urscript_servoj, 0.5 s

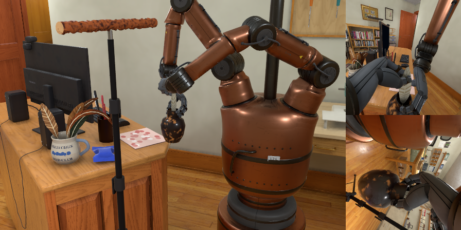R joints 102 12 17 143 -130 -53 -51, 182 -355 192, 68 -14 -72, 16 99 -4, 43, tips 13 12 105, 18 67 106, 3 67 105, -10 64 103. L joints -48 72 2 73 -118 -68 121, 192 -355 296, -85 0 -52, 7 99 -12, 0, tips 13 -31 105, 18 -42 106, 3 -42 105, -11 -40 103. Torso joints 174. Camera 1413 154 598, -88 -37 -30, -38 92 -1
servoj([1.7780, 0.2053, 0.2906, 2.5000, -2.2681, -0.9166, -0.8880]) # right
rq_move(118) # right
set_thumb([0.013, 0.012, 0.105]) # right
set_index([0.018, 0.067, 0.106]) # right
set_middle([0.003, 0.067, 0.105]) # right
set_ring([-0.010, 0.064, 0.103]) # right
servoj([-0.8442, 1.2484, 0.0410, 1.2672, -2.0674, -1.1908, 2.1147]) # left
rq_move(255) # left
set_thumb([0.013, -0.031, 0.105]) # left
set_index([0.018, -0.042, 0.106]) # left
set_middle([0.003, -0.042, 0.105]) # left
set_ring([-0.011, -0.040, 0.103]) # left
set_torso([0.174])

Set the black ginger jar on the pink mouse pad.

servoj([1.7785, 0.2030, 0.2904, 2.5004, -2.2684, -0.9187, -0.8876]) # right
rq_move(165) # right
set_thumb([0.015, 0.050, 0.092]) # right
set_index([0.017, 0.044, 0.100]) # right
set_middle([0.004, 0.055, 0.102]) # right
set_ring([-0.010, 0.058, 0.102]) # right
servoj([-0.8397, 1.2711, 0.0401, 1.2639, -2.0640, -1.1852, 2.0944]) # left
set_thumb([0.013, -0.048, 0.099]) # left
set_index([0.017, -0.036, 0.103]) # left
set_middle([0.004, -0.037, 0.102]) # left
set_ring([-0.010, -0.039, 0.102]) # left
